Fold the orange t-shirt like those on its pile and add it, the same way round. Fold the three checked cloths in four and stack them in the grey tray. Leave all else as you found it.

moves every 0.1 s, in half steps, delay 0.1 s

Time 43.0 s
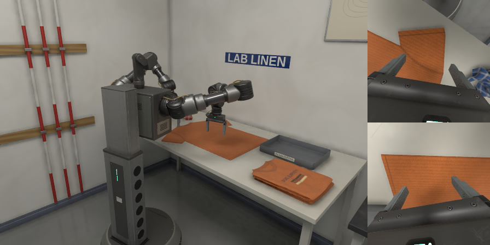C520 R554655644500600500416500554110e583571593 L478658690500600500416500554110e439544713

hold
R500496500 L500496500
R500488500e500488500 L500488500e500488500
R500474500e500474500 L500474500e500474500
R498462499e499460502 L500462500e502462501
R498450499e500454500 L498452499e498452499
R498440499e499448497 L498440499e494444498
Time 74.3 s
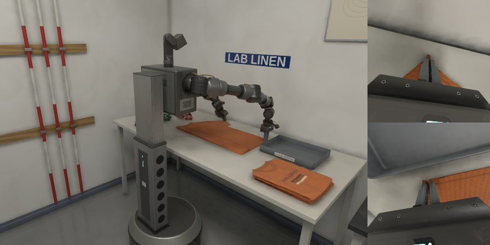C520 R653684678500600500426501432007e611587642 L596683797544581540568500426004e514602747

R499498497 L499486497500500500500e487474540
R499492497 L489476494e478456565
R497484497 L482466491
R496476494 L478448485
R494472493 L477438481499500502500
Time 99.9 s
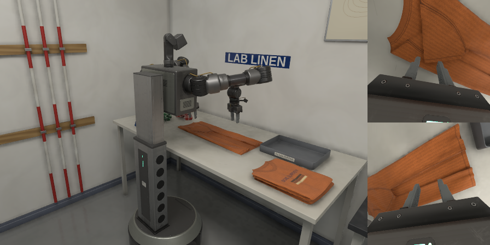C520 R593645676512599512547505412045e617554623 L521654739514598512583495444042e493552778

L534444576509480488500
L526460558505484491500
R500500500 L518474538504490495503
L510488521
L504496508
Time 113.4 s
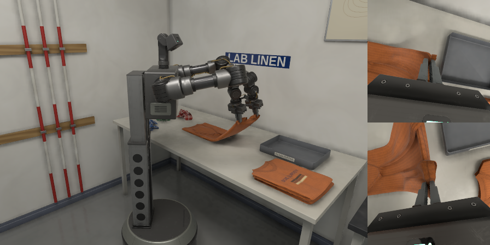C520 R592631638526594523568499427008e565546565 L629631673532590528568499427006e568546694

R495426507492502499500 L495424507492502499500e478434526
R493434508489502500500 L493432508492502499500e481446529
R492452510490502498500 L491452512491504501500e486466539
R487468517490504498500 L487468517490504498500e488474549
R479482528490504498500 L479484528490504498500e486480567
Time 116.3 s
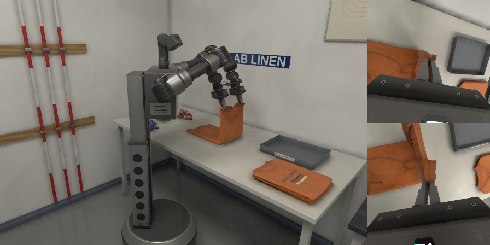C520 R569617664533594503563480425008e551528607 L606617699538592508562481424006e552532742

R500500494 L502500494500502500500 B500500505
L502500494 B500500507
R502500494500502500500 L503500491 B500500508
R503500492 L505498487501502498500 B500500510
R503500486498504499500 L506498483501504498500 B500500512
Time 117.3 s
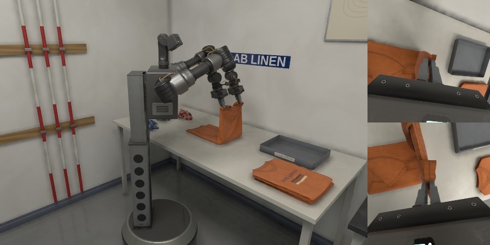C520 R569618667533594503565480426008e555528610 L605618702538592508564480425006e547531743

R509498469500508500500 L516500461500506500500 B500500520
R509500469500508500500 L517500459500508500500 B500500521
R507500469500508500500 L520500458500508500500 B500500522
R508500467500508500500 L521498454500510500500 B500500523
R509498463500510500500 L522498451501510498500 B500500524
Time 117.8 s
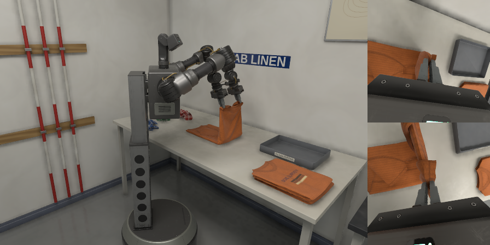C520 R568618668533594503565480427008e558528612 L604618704538592509564481426006e544532743

R510498461500510500500 L522498451501510498500 B500500524
R511500459500510500500 L523500449500510500500 B500500525
R513500460498510499500 L524500447500510500500 B500500525
R513500458498510499500 L524500445500510500500 B500500526
R511500457500512500500 L525500443500510500500e522498453 B500500526
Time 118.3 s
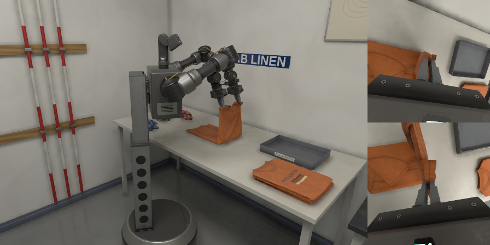C520 R568617669533594503566480428008e564527615 L604617705538592510565481426006e539533740

R511500457500512500500 L526500441500510500500 B500500526
R512500455500512500500e511492470 L526498441500512500500 B500500526
R512500455500510500500e509490469 L526498441499512497500 B500500526
R512498455500512500500 L527498444499512497500 B500500526
R511498457500512500500 L526500441500512500500 B500500526
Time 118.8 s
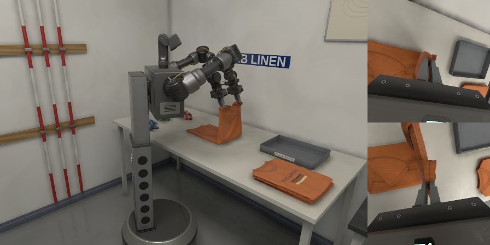C520 R568618669533594504566480428008e569525618 L604617705538592509565480427006e534533737

R511500457497512501500 L526500441500512500500 B500500525
R514500456499510502500 L526500441500510500500 B500500525
R514500456500510500500 L527500444500510500500 B500500523
R513500458500510500500 L526500446500510500500 B500500523
R511500459498512499500 L524500445501512498500 B500500522
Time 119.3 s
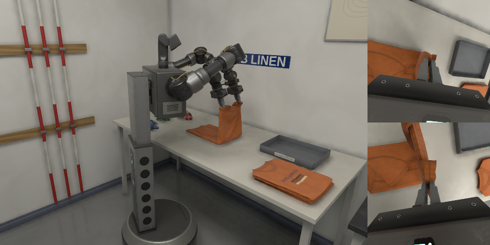C520 R568617668532595504566480428008e573525619 L604617705538592509565481427006e531535734

R510500461498510499500 L523498449501510498500 B500500521
R509498463500510500500 L522498451500510500500 B500500520
R509500463500510500500 L522498453500508500500 B500500519
R510500466500510500500 L522500453500508500500 B500500517
R510500467500508500500 L520500456500508500500e512502462 B500500516
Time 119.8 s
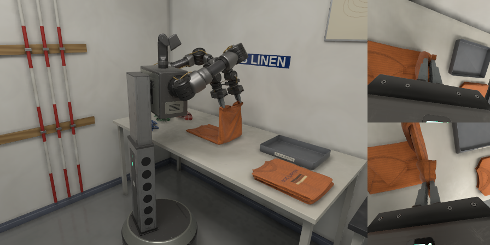C520 R568618667533594503565480427008e578525622 L605617703538592509564481426006e528537728

R509498469500508500500 L516500461500508500500e510500466 B500500514
R507500470 L516500463498508499500e509500469 B500500513
R505500474498506499500 L515500465501508498500 B500500511
R506500477500506500500 L513500471500506500500 B500500510
R505498481500506500500 L512498473500506500500 B500500509
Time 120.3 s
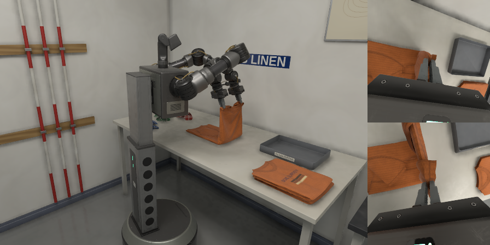C520 R569618666533594503564480426008e580524623 L605618701538592509563481425006e527537723

R504500482500504500500 L510498478 B500500507
R504500484498504499500 L508500479501504498500 B500500505
R505500487500504500500 L506500483
R502498488500504500500 L506500485500504500500
R501500492 L506500489
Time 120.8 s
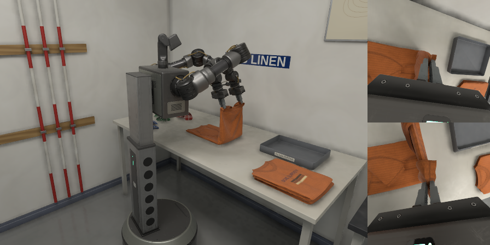C520 R570618664533594502563480425008e582524622 L606617699539592508562480424006e526538720

R500500494 L503500492
L501500496
hold
R500498500
hold
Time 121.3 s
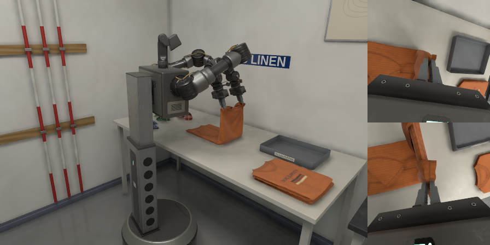C520 R570618663533594502563480425008e582524622 L607618697538592508561481423006e527538719

hold
hold
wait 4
R494500504 L496500505
R490502511e484486515 L490502511
R478504524502500501500e470476529 L479504522502500501500
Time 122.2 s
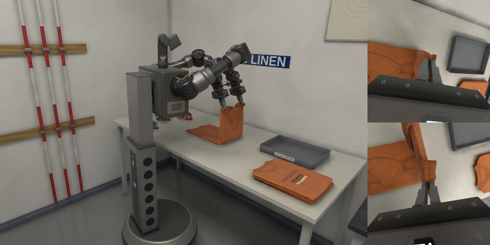C520 R570617663533594502562480425008e582524622 L607618698538592508561481423006e527538720

R468506535e457468542 L469506533
R458510546503502499500e454476556 L460508545504502499500
R453512553504502499500e454490562 L455514552
R452516555e460506562 L455518554504502499500
R453520553504500499500e465514560 L455520552
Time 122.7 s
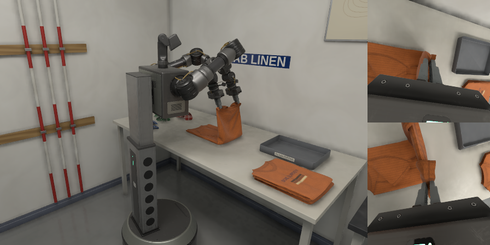C520 R562619672533594503562481424008e573519633 L600619706539592509561482422006e523536730

R454524551504500499500e468520559 L457522548504500501500
R454524549506502500500e467522556 L457524548504500501500
R457526548e468522552 L457526548
R457528548506500502500 L458528546504502501500
R457532548505498504500 L459530547504500501500
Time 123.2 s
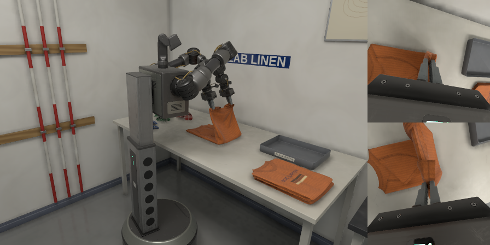C520 R552625684533594506561484423008e565523646 L590625718539591512560484422006e518537743

R458536546506498507500 L460536545
R460540545508498507500 L463540544502498501500
R462544546508496507500 L463544542501500503500
R462546546508496507500e495554532 L463548542503500503500
R461548543508496507500 L463550542
